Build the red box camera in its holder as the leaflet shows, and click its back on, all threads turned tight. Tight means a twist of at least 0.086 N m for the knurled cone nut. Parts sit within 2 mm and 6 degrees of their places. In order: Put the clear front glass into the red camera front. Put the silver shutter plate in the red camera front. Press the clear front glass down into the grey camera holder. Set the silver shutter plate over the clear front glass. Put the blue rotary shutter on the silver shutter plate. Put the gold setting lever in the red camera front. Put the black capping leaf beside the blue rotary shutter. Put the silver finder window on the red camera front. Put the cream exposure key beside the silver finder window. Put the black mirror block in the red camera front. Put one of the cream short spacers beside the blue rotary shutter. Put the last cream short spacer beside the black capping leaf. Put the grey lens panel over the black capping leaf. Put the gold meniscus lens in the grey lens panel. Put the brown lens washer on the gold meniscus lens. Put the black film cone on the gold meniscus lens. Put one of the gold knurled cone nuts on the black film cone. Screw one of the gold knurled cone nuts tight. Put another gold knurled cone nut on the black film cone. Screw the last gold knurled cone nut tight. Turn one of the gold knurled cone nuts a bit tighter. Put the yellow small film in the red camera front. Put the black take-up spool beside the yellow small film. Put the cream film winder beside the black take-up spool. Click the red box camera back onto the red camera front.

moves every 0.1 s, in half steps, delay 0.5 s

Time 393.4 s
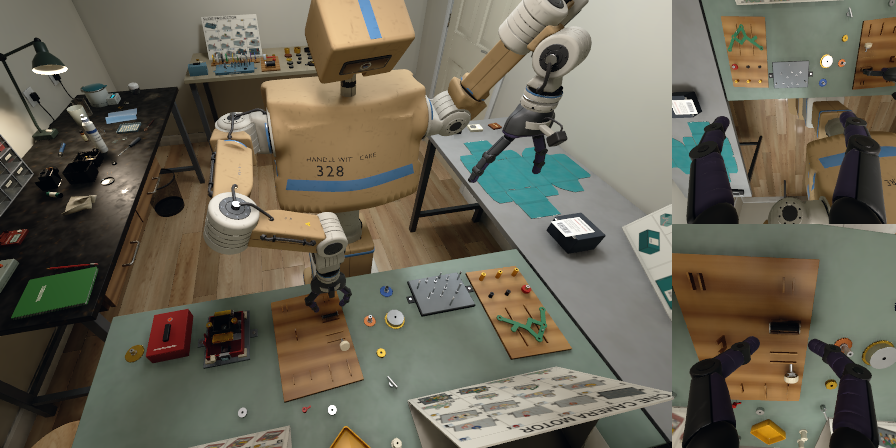C546 R492701369500600500597500525057t500463646i500537646e448605358 L589601390500600500402500480126t500575646i500426647e607537442

hold
hold
hold
Rt500505500i500495500
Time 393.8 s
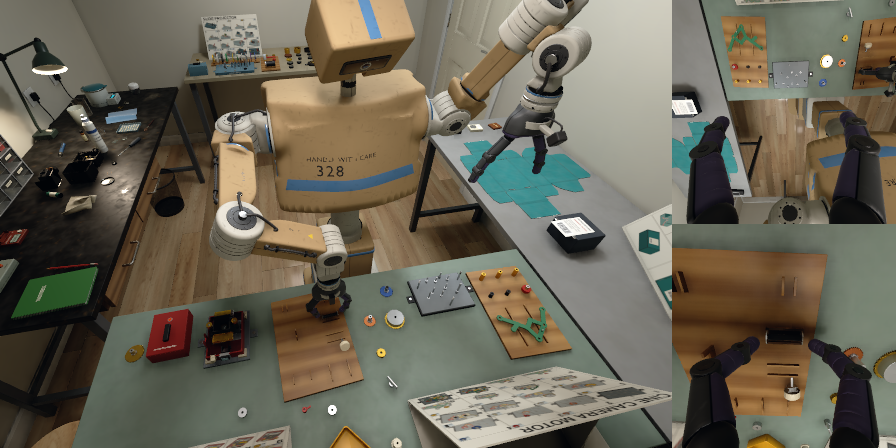C546 R492710369500600500597500525057t500463646i500537646e449611358 L589601390500600500402500480126t500575646i500426647e607537442

hold
Ri500495500
R498498501t500505500i500495500
Ri500495500
Rt500505500i500495500
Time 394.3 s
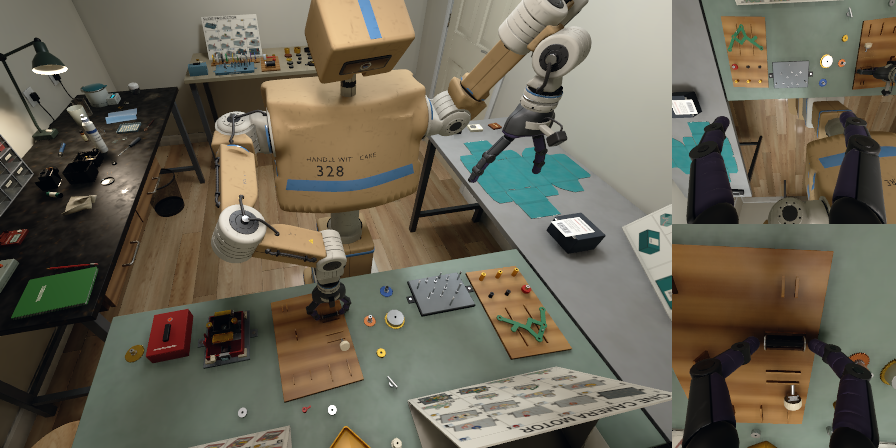C546 R492713369500600500597500525057t500463646i500537646e449613359 L589601390500600500402500480126t500575646i500426647e607537442

Ri500494499
Rt500508498i500486497
Rt500513496i500480494
hold
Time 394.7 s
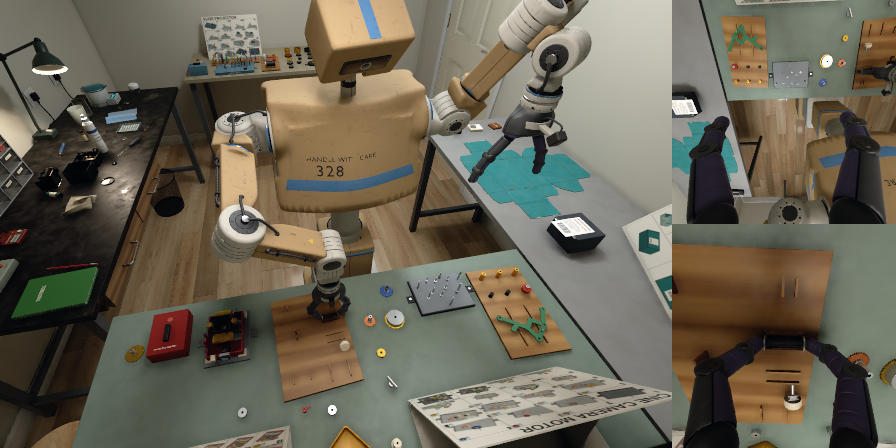C546 R492713369500600499597500525047t500468646i500532646e449613359 L589601390500600500402500480126t500575646i500426647e607537442

Rt500514496i500479494
hold
hold
R498492501
R498484501
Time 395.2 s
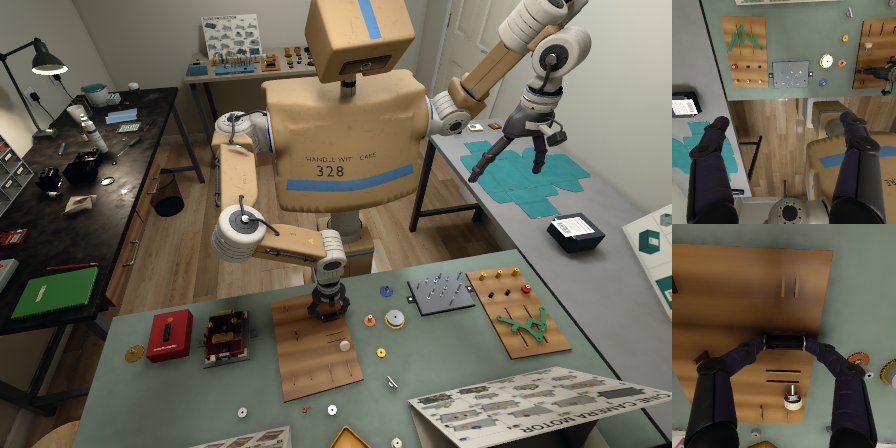C546 R492713369500600500597500525042t500471646i500530646e449613359 L589601390500600500402500480126t500575646i500426647e607537442

R498474501
R500466503
R498464501
R498468501
R498480501
R497490503
hold
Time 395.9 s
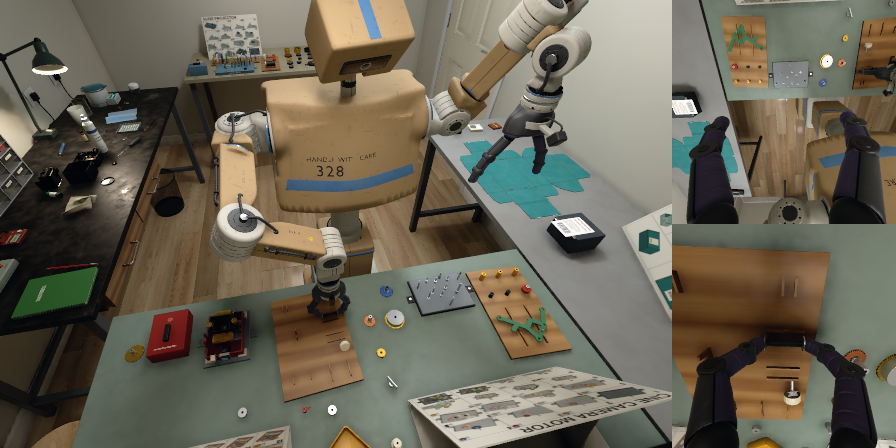C546 R492710369500600499597500525042t500471646i500530646e448612358 L589601390500600500402500480126t500575646i500426647e607537442

hold
R485478497e487480497
R468458493502502499500e466464494
R434452482e428458492
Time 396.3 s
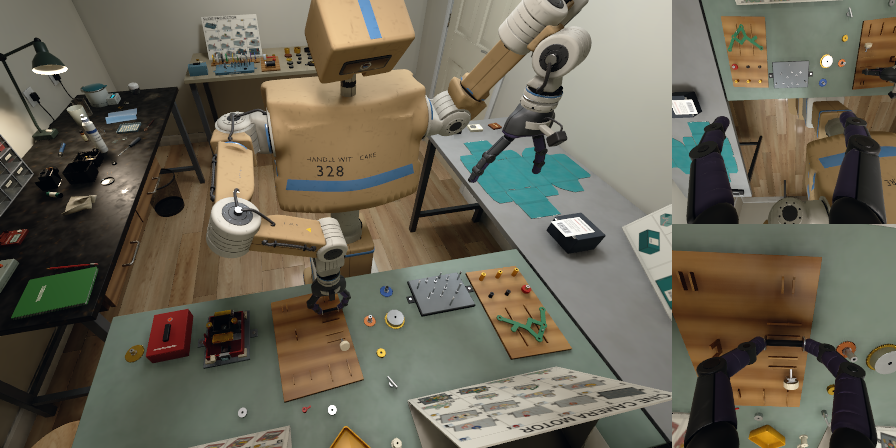C546 R492704369500600499597500525042t500471646i500530646e448608358 L589601390500600500402500480126t500575646i500426647e607537442

R403460474501502502500
R384474469501502502500
R375490468500504500500
R371498466500504500500
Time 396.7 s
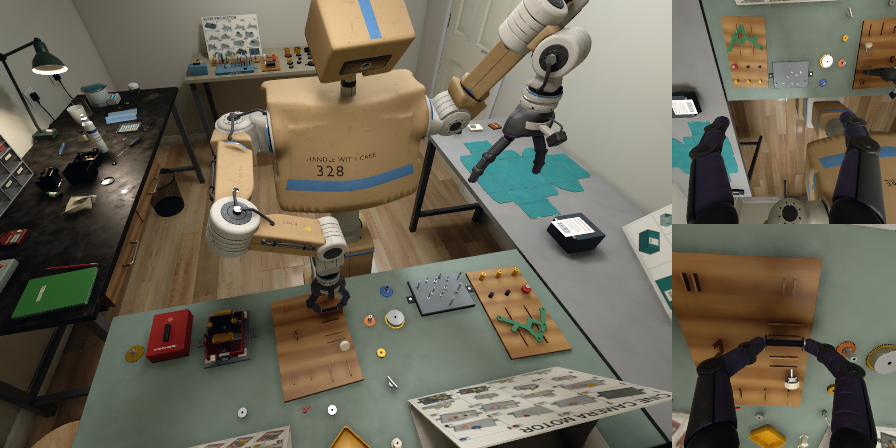C546 R491702369500600499597500525042t500471646i500530646e447606358 L589601390500600500402500481126t500575646i500426647e607537442

R374498466
R373498465500502503500e393488547
R375498465500504503500e407490551
R377496467e418496555
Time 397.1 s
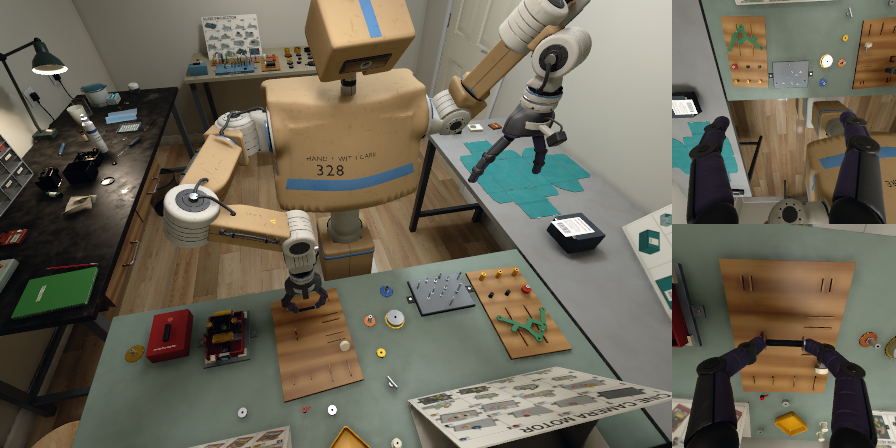C546 R473694364500600500597500524042t500471646i500530646e427599357 L589601390500600500402500481126t500575646i500426647e607536442

R385498470500504500500e434498552
R414506477
R443512485
R472508494
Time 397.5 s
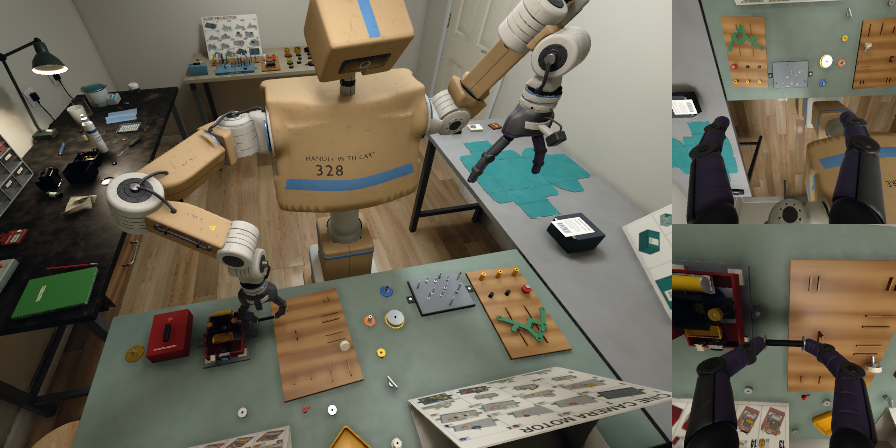C546 R447694356500600500598500522042t500471646i500530646e402597366 L588601390500600500402500480126t500575646i500426647e607537442

hold
hold
hold
R503496503498500501500
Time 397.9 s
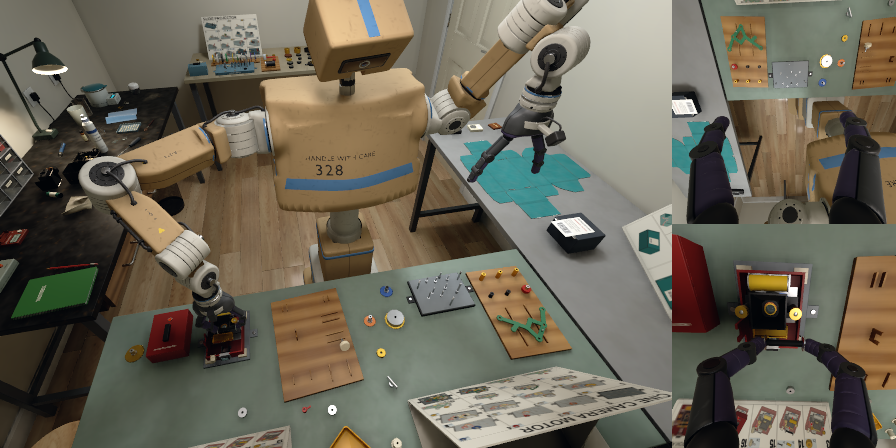C546 R423695349501600500598499519042t500471646i500530646e386597377 L588601390500600500402500480126t500575646i500426647e607536442

R501498502
R504508502
R504518502
R503520503
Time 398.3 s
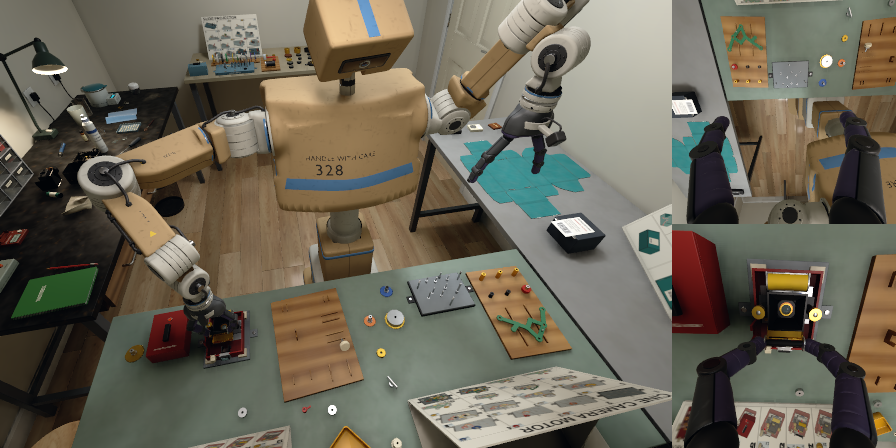C546 R419696349500600500598500519042t500471646i500530646e385598378 L588601390500600500402500480126t500575646i500426647e607536442

R503518503498498501500
R503514503
R503508503500500500500
R501506502
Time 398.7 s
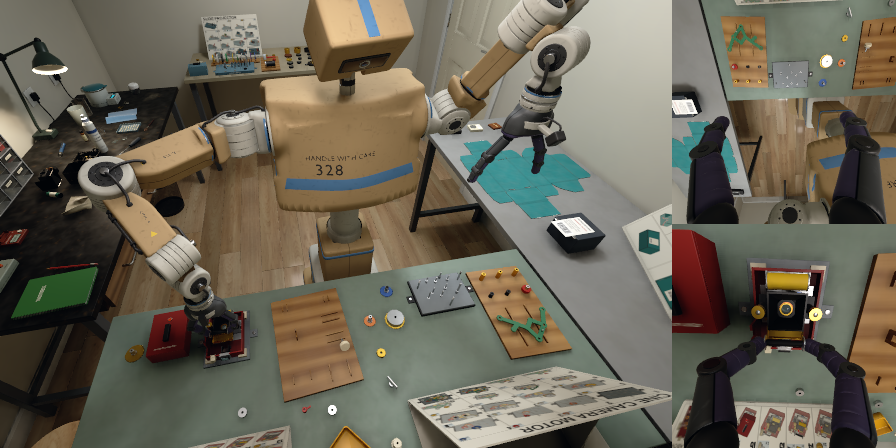C546 R420697348500600500598500519042t500471646i500530646e385598378 L588601390500600500402500480126t500575646i500426647e607536442

R501506502
R501504502
hold
hold
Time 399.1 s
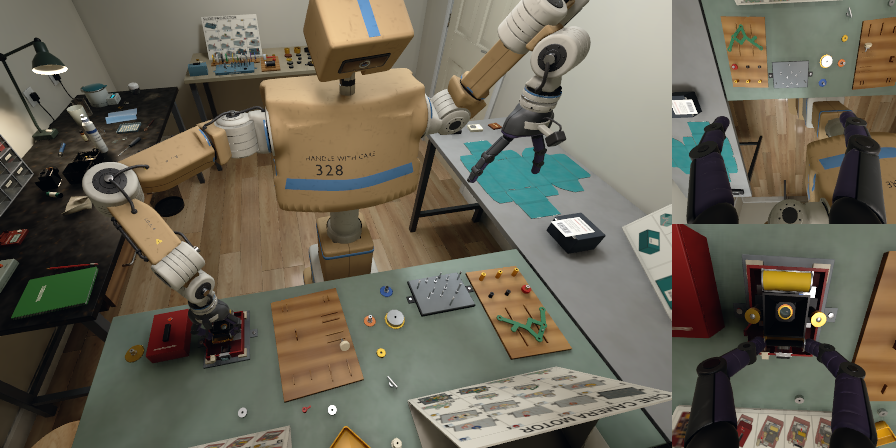C546 R420702349499600500598501520042t500471646i500529646e387600377 L588601390500600500402500480126t500575646i500426647e607536442

R500498503
R498496501
R498498501
R500502503
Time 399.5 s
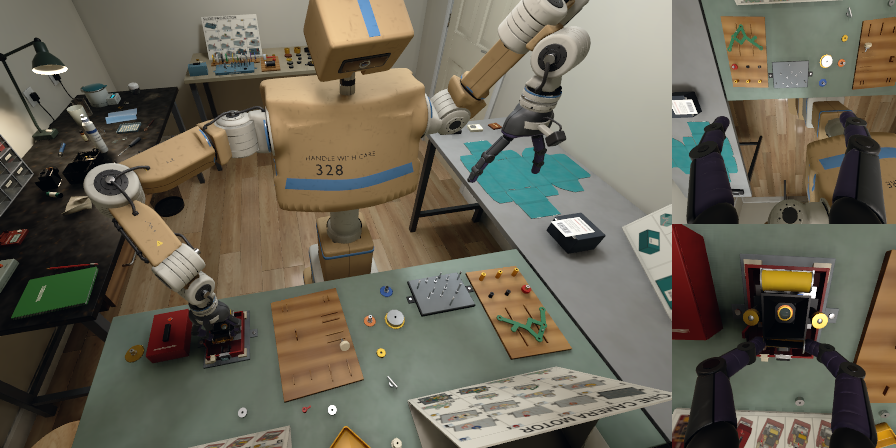C546 R420703348500600500598500519042t500470646i500529646e387601376 L588601390500600500402500481126t500575646i500426647e607536442

hold
hold
hold
R500496500
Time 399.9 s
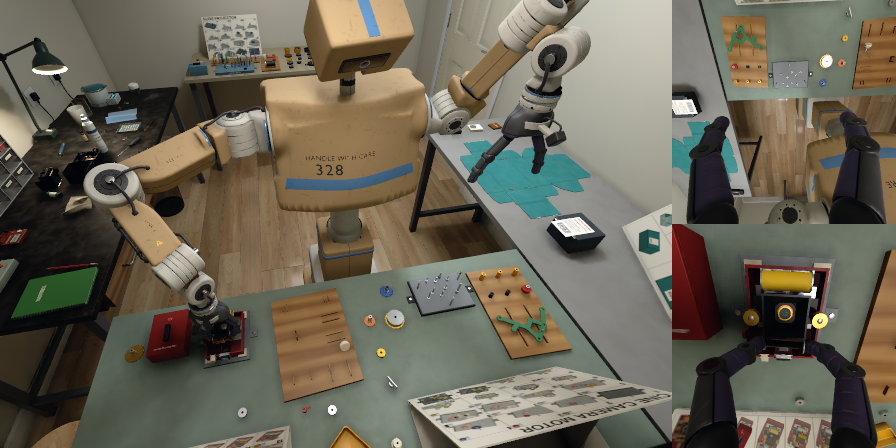C546 R420703348500600500598500519042t500470646i500529646e387601377 L588601390500600500402500480126t500575646i500426647e607536442

R498494501
R498496501
R501500502
hold
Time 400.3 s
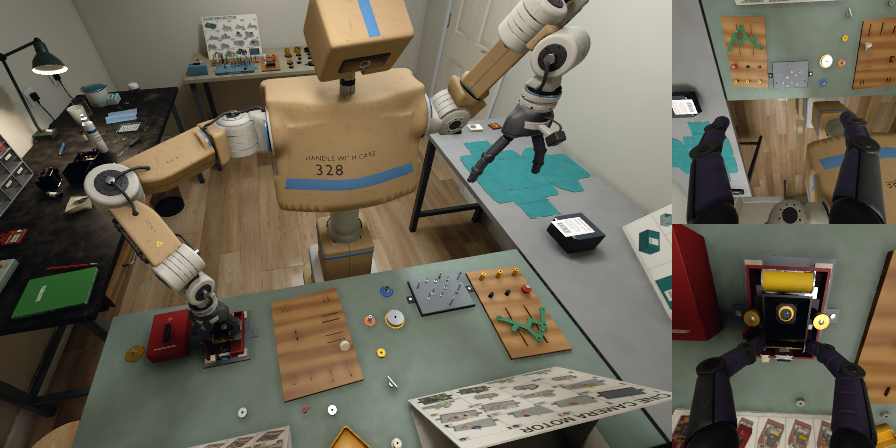C546 R420703349499600500598501519042t500470646i500529646e387601376 L588601390500600500402500480126t500575646i500426647e607536442

hold
hold
R498496501
R498494501
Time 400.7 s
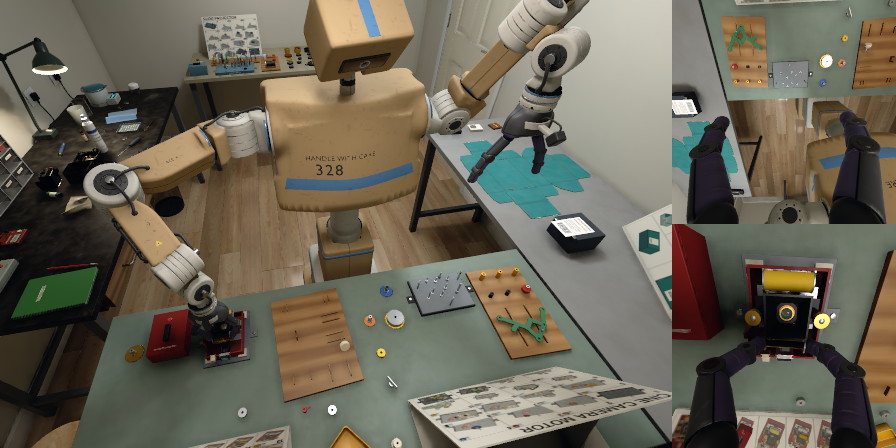C546 R419703348499600500598501520042t500471646i500530646e386601377 L588601390500600500402500480126t500575646i500426647e607536442

R498496501e498508501
R498500501e500512500
hold
hold
hold
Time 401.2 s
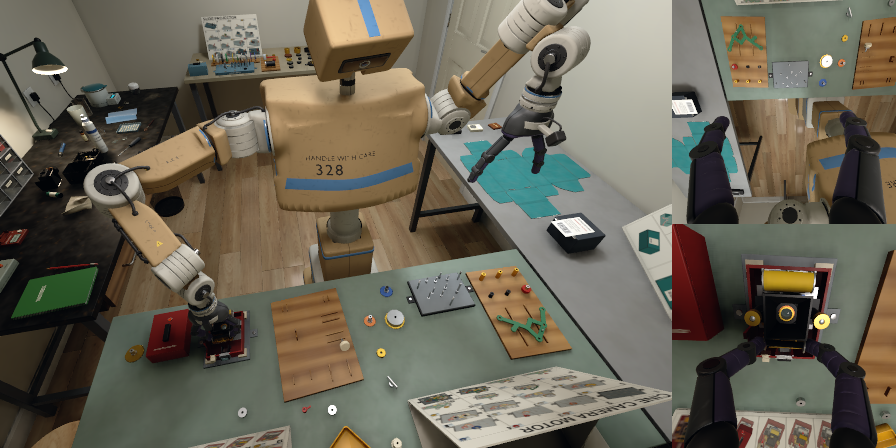C546 R419703348499600500598501519042t500471646i500530646e387601377 L588601390500600500402500480126t500575646i500426647e607536442

Rt500510498i500484496
Rt500503499i500494499
Rt500499500i500501500
Rt500497500i500503500
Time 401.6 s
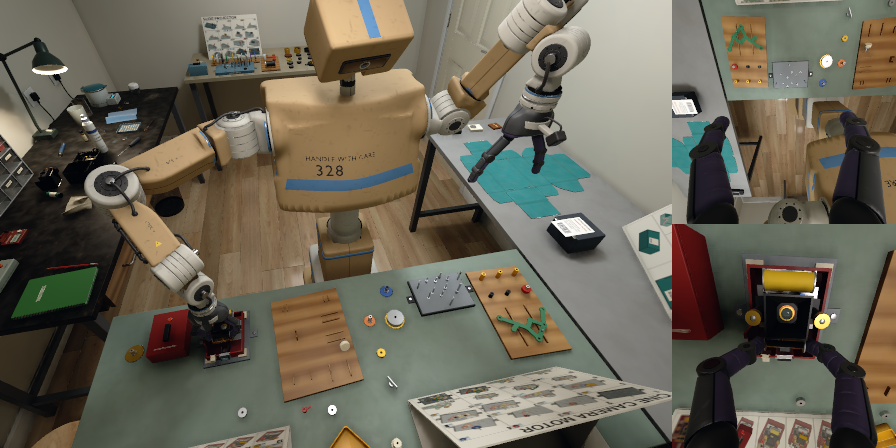C546 R419703348499600500598501520042t500471645i500530646e386602377 L588601390500600500402500480126t500575646i500426647e607537442

Rt500496500
R500498503i500501500
hold
hold
hold
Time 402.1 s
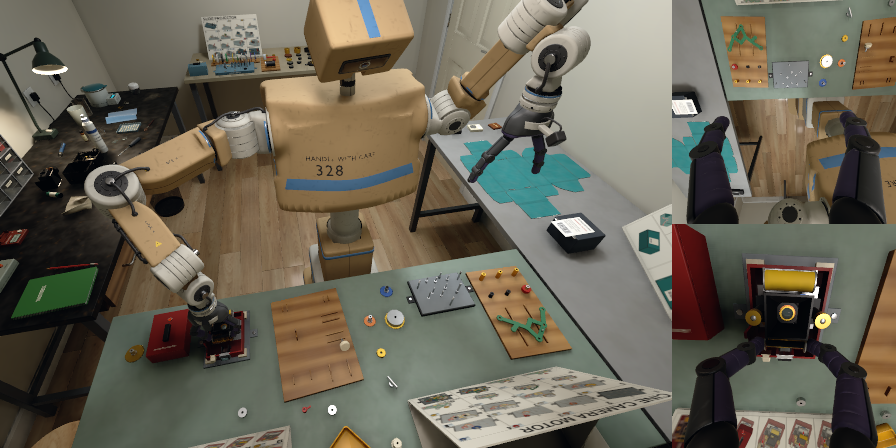C546 R419703348499600500598501520046t500470645i500532647e386602377 L588601390500600500402500480126t500575646i500426647e607537442

hold
R503496503
R504496505
hold
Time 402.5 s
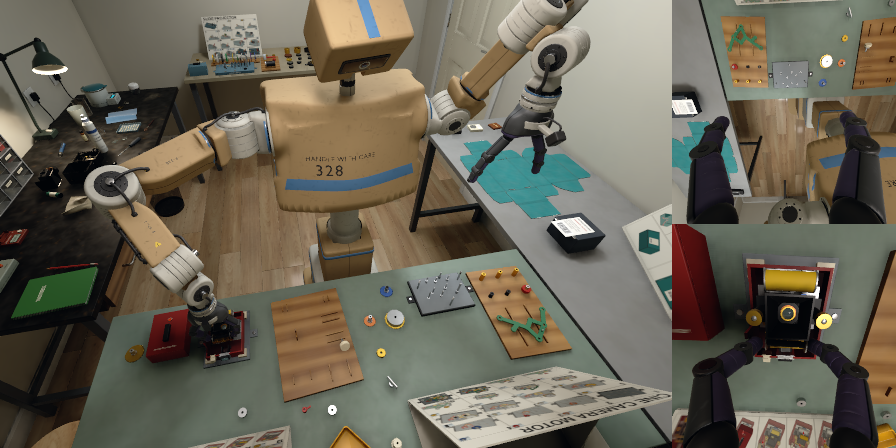C546 R419703348499600500598501520051t500467645i500534647e386602377 L588601390500600500402500480126t500575646i500426647e607537442

hold
Rt500499501
hold
R501490502
R501476502
R501460502
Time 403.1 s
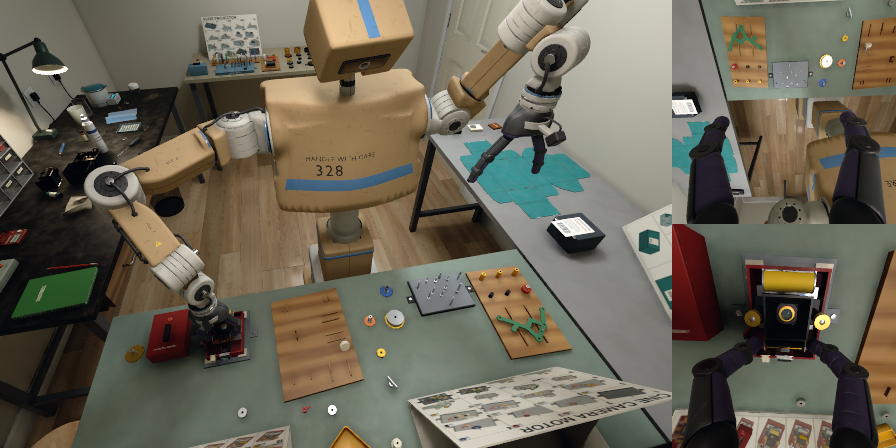C546 R419703349499600500598501520051t500466645i500534647e386602377 L588601390500600500402500480126t500575646i500426647e607537442

R501452502
R503458503
hold
hold
hold
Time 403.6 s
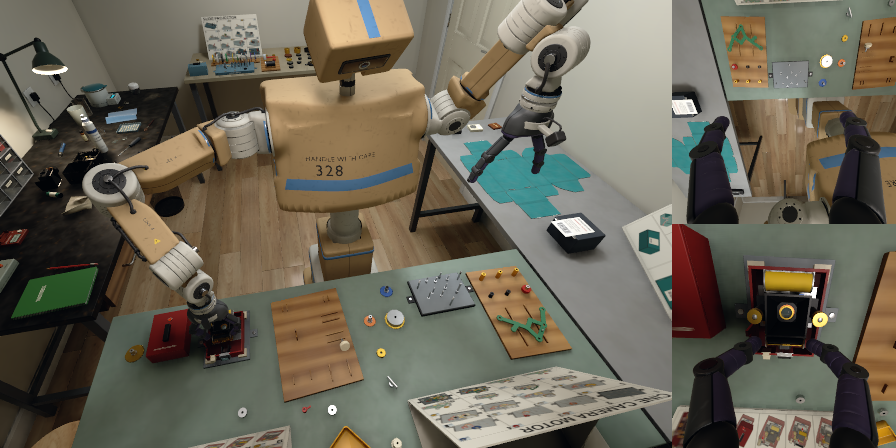C546 R419700348499600500598501520052t500465646i500534647e386601378 L588601390500600500402500480126t500575646i500426647e607537442

hold
R523496502497500500500t500505500i500495500
R548496502492498499500
R577498502487498500500t500506500i500495500
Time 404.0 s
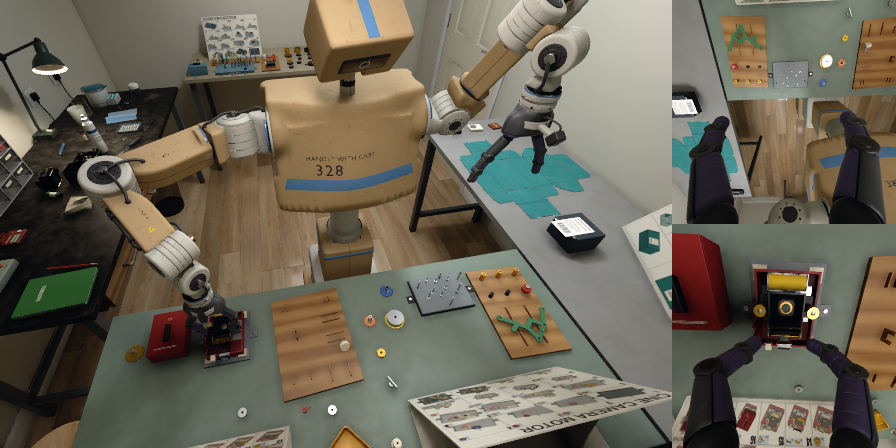C546 R419694349499600500598501520052t500465646i500534647e384598379 L588601390500600500402500480126t500575646i500426647e607537442

R601500503484498500500t500502500i500498500
R612500501483498498500t500506499i500493499
R618500501482496497500t500501500i500499500e586502444
R621498502480496498500t500506498i500492498
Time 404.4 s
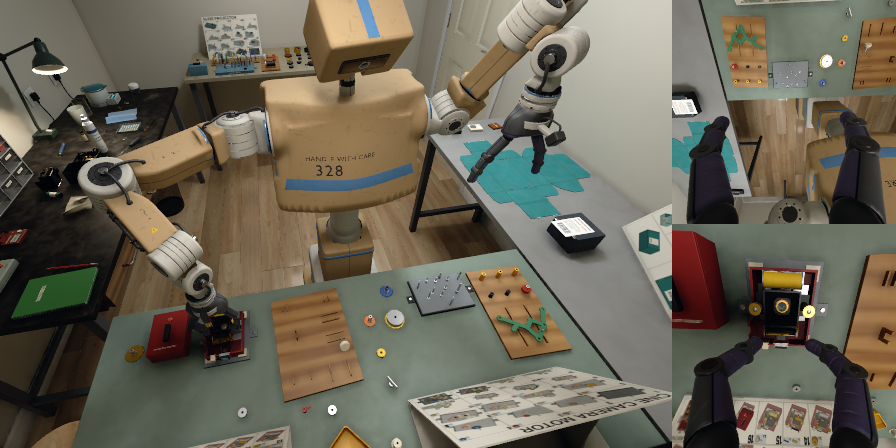C546 R422694348500600498598501520048t500468646i500532647e385598378 L588601390500600500402500480126t500575646i500426647e607537442

R619498503480496498500t500499500i500501500
R621500502480496498500
R621500502479498497500i500503501
R618500501480498498500e634504483
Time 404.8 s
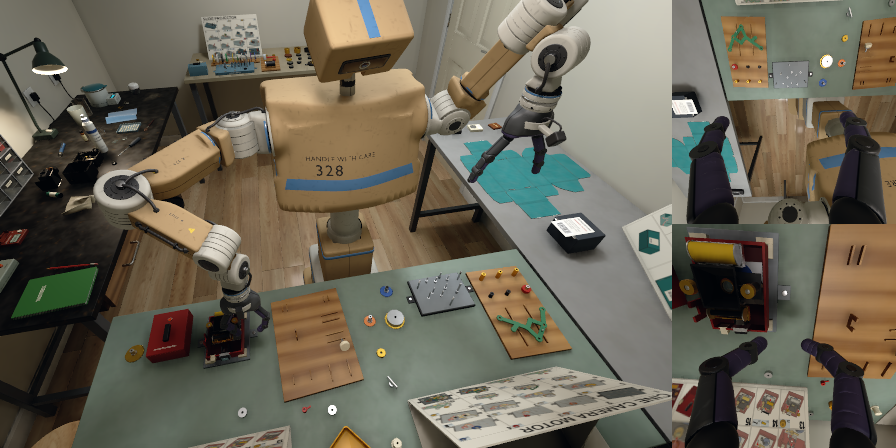C546 R444695348500599487598503521037t500473646i500527646e396600369 L588601390500600500402500480126t500575646i500426647e607537442

R618502501480496498500e644490498
R613510502480496498500
R605516502482496500500
R579518502486498499500
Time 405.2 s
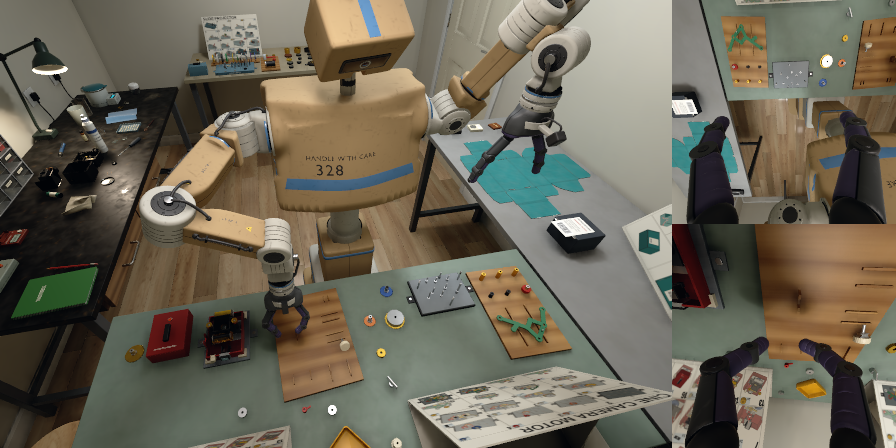C546 R469695347501596473597505523036t500474646i500526646e419601359 L588601390500600500402500481126t500575646i500426647e607536442

R551514502490498498500
R523508502
hold
hold
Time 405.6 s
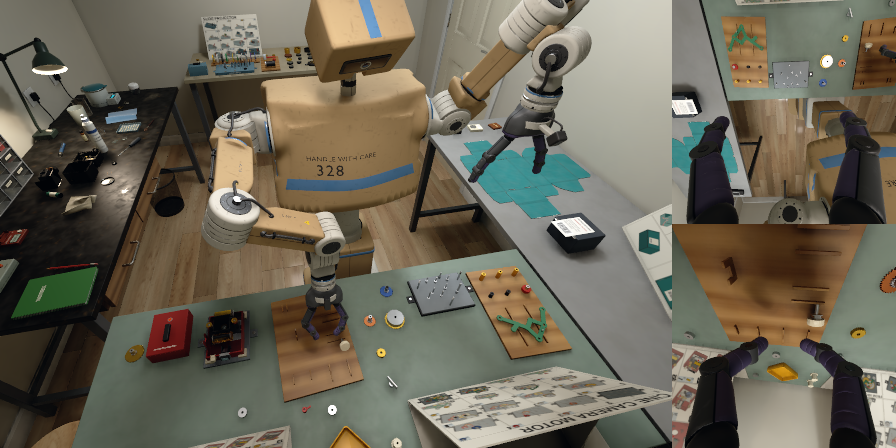C546 R494697347503592460597508524037t500473646i500527647e448602358 L589601390500600500402500480126t500575646i500426647e607537442

hold
R498498501
hold
R498508501
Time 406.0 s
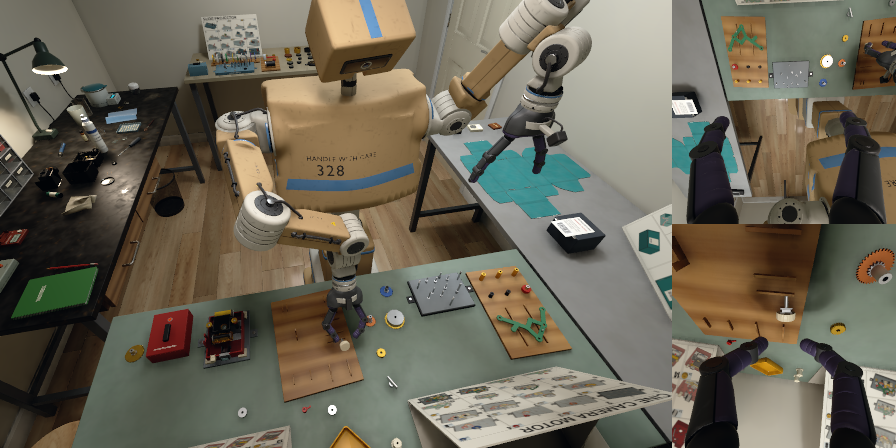C546 R504700346503589455596509525037t500473646i500527647e461607361 L589601390500600500402500480126t500575646i500426647e607537442

R496526501498498501500
R494540499
R496542501500498500500
R497538503
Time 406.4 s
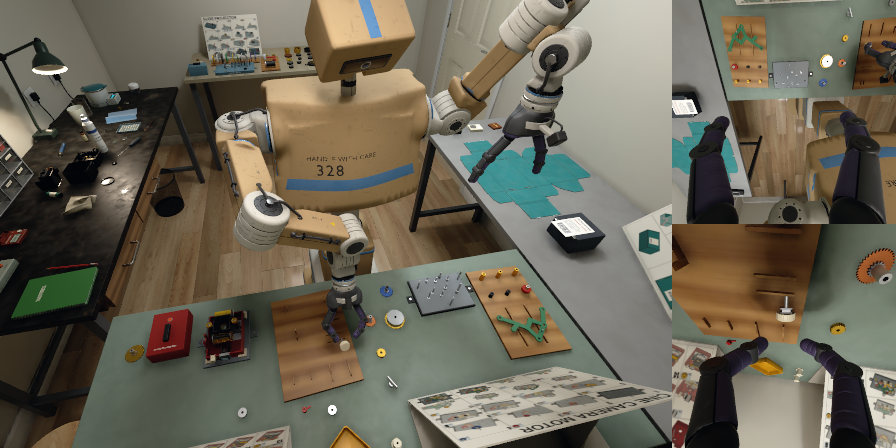C546 R504700346504589455596509525037t500473646i500527647e461607361 L589601390500600500402500480126t500575646i500426647e607537442

R497528503e500516503
R497518503e503508503
R497506503
hold
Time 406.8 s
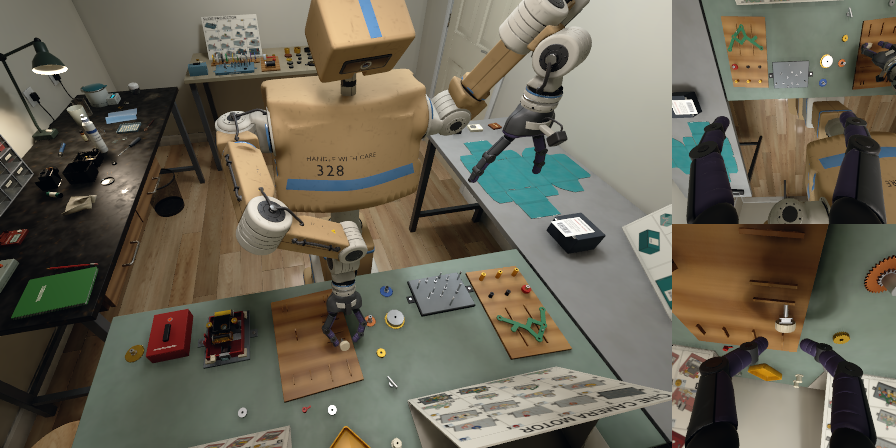C546 R503706346503589455596510526037t500473646i500527647e461611362 L589601390500600500402500480126t500575646i500426647e607537442

hold
hold
hold
hold
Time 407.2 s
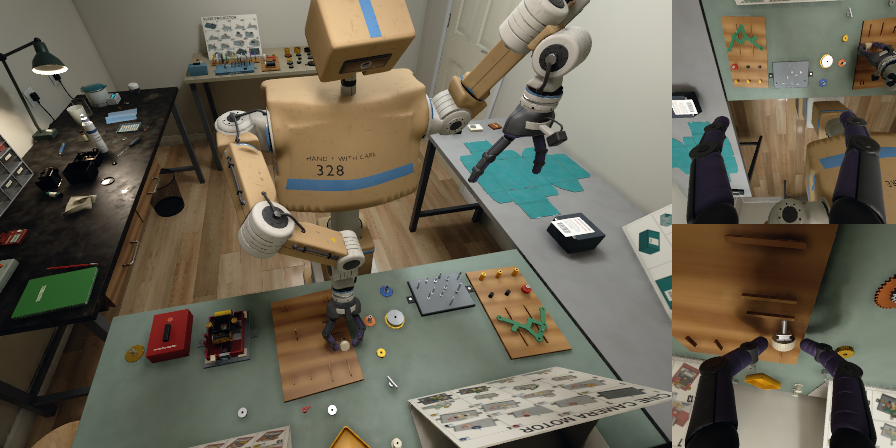C546 R503712346504589455596509526037t500473646i500527647e462615363 L589601390500600500402500480126t500575646i500426647e607536442

R497498500
R496498501
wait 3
Rt500505500i500495500
hold
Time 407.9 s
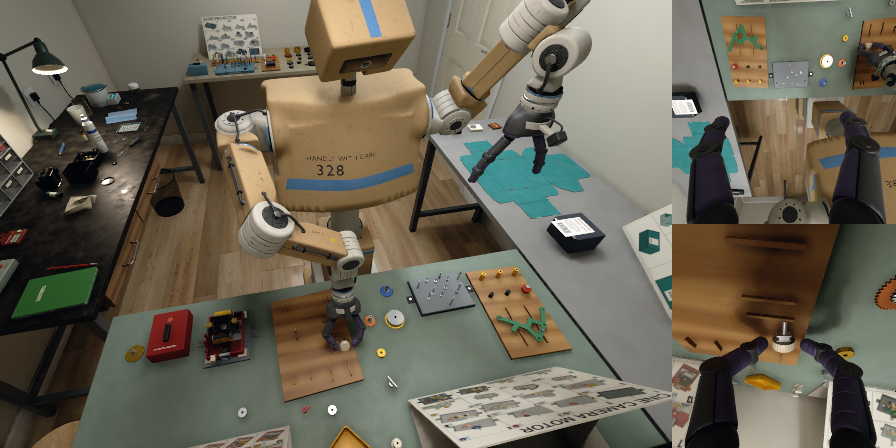C546 R503712346504589455596509526037t500473646i500527647e462615363 L589601390500600500402500480126t500575646i500426647e607536442

Ri500495500
Rt500505500i500495500
Ri500495500
Rt500502500i500498500
Rt500510496i500484494
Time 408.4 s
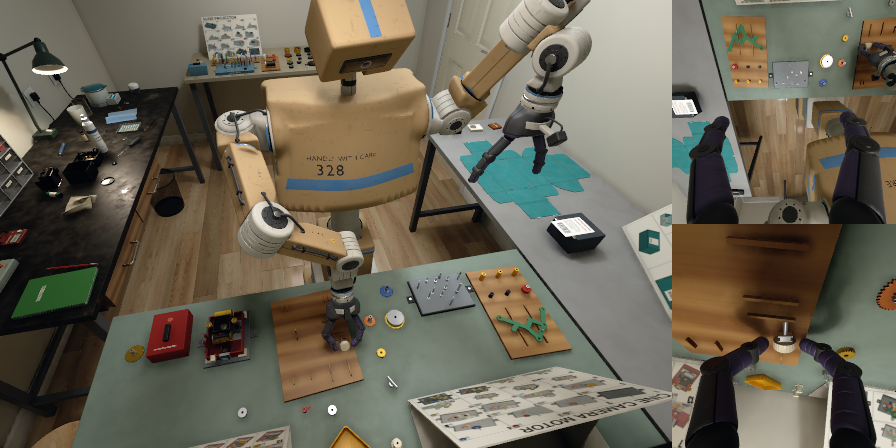C546 R503712346504589455596509526033t500476646i500525647e461615363 L589601390500600500402500480126t500575646i500426647e607536442

Rt500521491i500469485
Rt500528485i500459475
Ri500460477
Rt500528486i500460477
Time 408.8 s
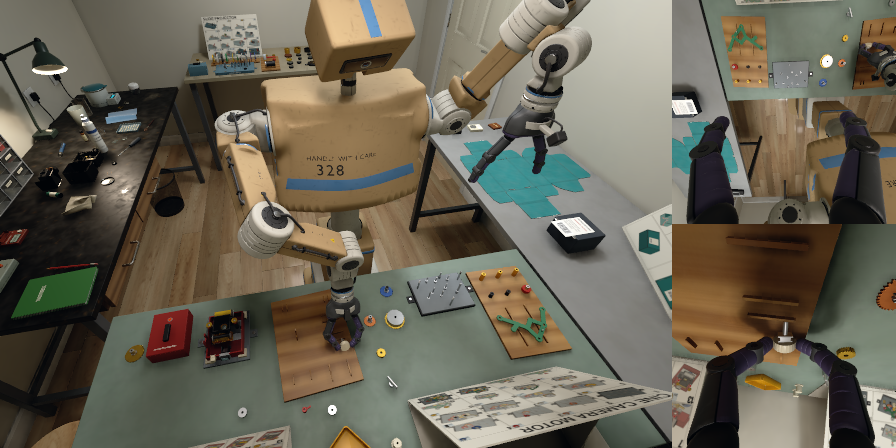C546 R503712346504589455596509526025t500480646i500521647e462615363 L589601390500600500402500480126t500575646i500426647e607536442

hold
Ri500459476
hold
hold
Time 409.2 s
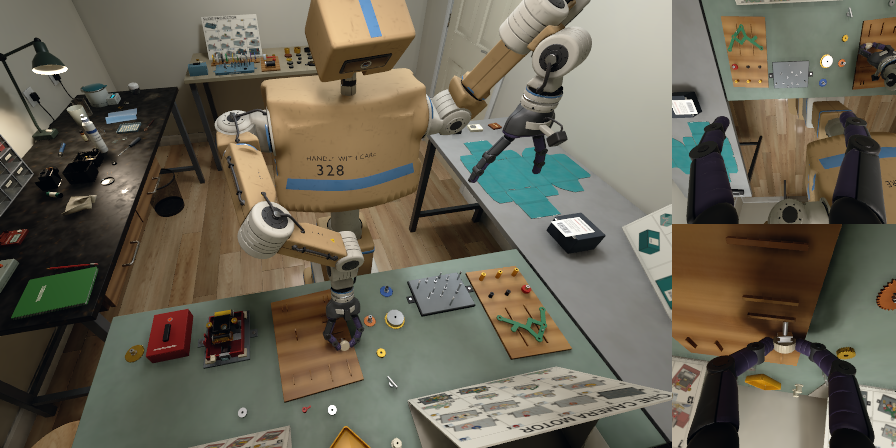C546 R503712346504589455596509526021t500482645i500519646e462615363 L589601390500600500402500480126t500575646i500426647e607536442

R498492501
R498484501
R498472501
R498464501
R498462501
R497468503
R497480503
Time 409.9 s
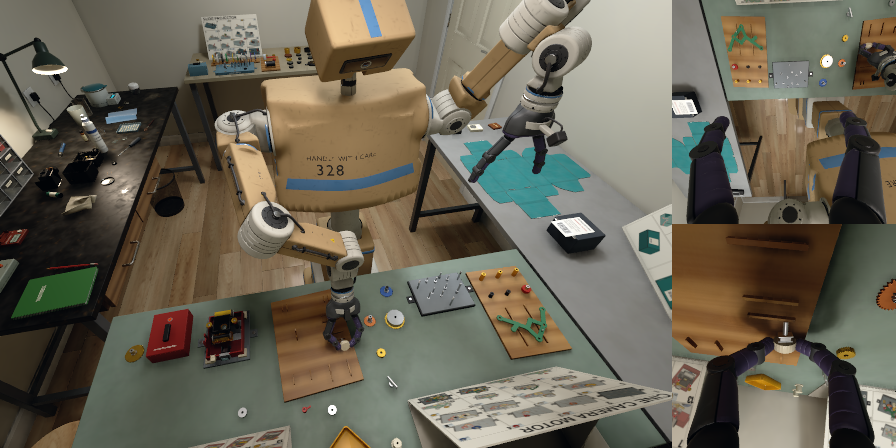C546 R503712346504589455596509526021t500482645i500519646e461615363 L589601390500600500402500480126t500575646i500426647e607536442

R497492500
hold
hold
R486478501500506497500
